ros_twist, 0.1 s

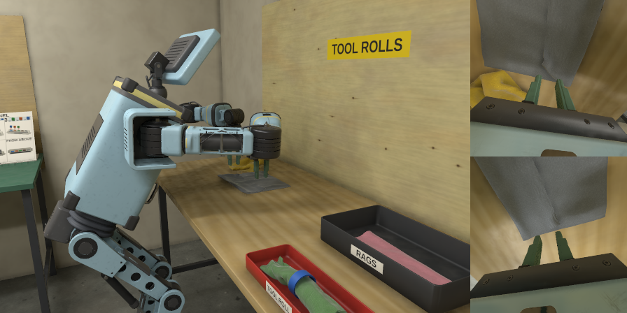R 503 -101 68, -2 1 -100, 100 -4 -2, 28. L 480 131 70, -3 0 -100, -100 -5 3, 28. Base. Camera -137 -1403 501, 37 90 -24, 92 -38 -2

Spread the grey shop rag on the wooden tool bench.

right_twist: {linear: {x: -0.117, y: 0.013, z: -0.028}, angular: {x: -0.04, y: -0.17, z: 0.17}}
right_gripper: {position: 0.028}
left_twist: {linear: {x: -0.110, y: 0.011, z: -0.036}, angular: {x: 0.02, y: -0.12, z: 0.03}}
left_gripper: {position: 0.028}
cmd_vel: {linear: {x: 0.000, y: 0.000}, angular: {z: 0.00}}
